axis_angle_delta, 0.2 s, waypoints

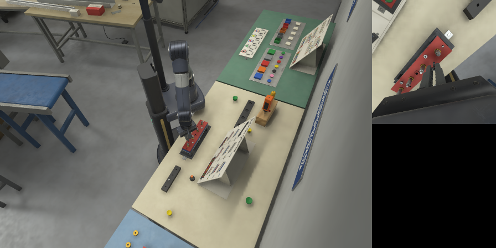R -71 -321 108, 0 0 -100, -99 -12 0, 10. Base. Camera -300 -1101 1356, 17 57 -81, 92 -39 -9

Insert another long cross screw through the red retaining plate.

position: -0.1 0.0 -0.5; gripper: 0.0
base: 0.0 0.0 0.0
